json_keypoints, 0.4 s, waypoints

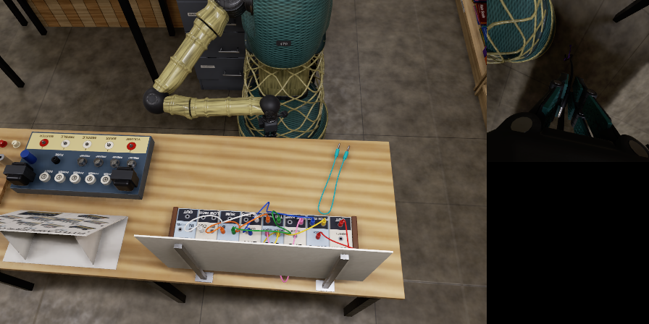R 448 -46 632, 1 0 -100, 98 21 1, 12. Base. Camera 1381 20 2160, -46 -10 -88, -9 99 -7
{"arm": {"points": [447.0, -45.7, 751.7, 432.4, -49.5, 631.6, 463.7, -42.7, 631.9]}, "base": [0.0, 0.0, 0.000]}

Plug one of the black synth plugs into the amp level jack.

{"arm": {"points": [446.4, -46.5, 750.5, 437.5, -49.0, 630.4, 457.4, -44.7, 630.6]}, "base": [0.2, 0.0, 0.000]}
